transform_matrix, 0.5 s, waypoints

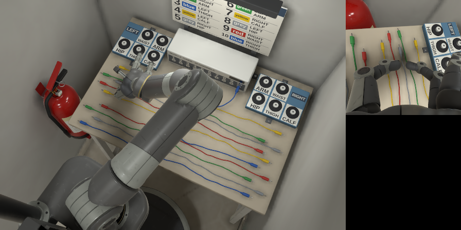R 526 287 72, 20 58 -79, 98 -14 14, 11, tips 0 -18 158, 30 122 160, 0 16 160, -30 125 157. Base. Camera 61 -271 1470, 29 21 -93, 52 -85 -3
matrix: 0.026 0.980 0.198 0.526 0.802 -0.139 0.581 0.287 0.597 0.143 -0.790 0.072; gripper: 0.011; thumb: 0.000 -0.018 0.158; index: 0.030 0.122 0.160; middle: 0.000 0.016 0.160; ring: -0.030 0.125 0.157
base: 0.000 0.000 0.000

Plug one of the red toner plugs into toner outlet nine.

matrix: -0.124 0.987 0.098 0.495 0.706 0.018 0.708 0.354 0.697 0.157 -0.699 0.053; thumb: 0.000 -0.019 0.158; index: 0.030 0.125 0.156
